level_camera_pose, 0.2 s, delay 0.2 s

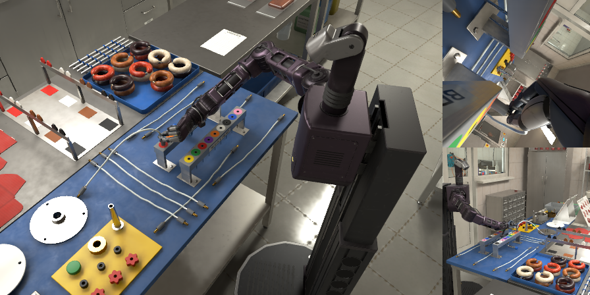R -200 939 927, -97 21 -10, 10 0 -99, 0, tips 11 32 105, 21 43 106, 5 42 106, -9 36 47, -18 35 43. Base. Camera 1077, 0 73 68, 100 0 0
R450735482403521490510500401000t500500500i500500500m500500500r500500500l500500500 B500500500

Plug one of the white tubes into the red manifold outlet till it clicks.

R450734483403524490510500400031t502486500i500520499m501518499r500498508l500498504
